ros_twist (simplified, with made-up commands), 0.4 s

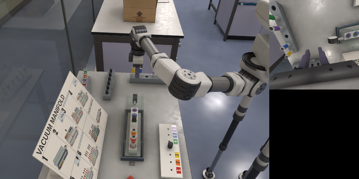R 721 -168 151, 0 0 -100, -1 100 0, 28. Base. Camera 724 775 827, 1 -77 -64, -100 -3 3

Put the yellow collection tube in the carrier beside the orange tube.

twist: {linear: {x: 0.042, y: -0.226, z: -0.026}, angular: {x: 0.00, y: 0.00, z: 0.00}}
gripper: {position: 0.028}
cmd_vel: {linear: {x: 0.000, y: 0.000}, angular: {z: 0.000}}
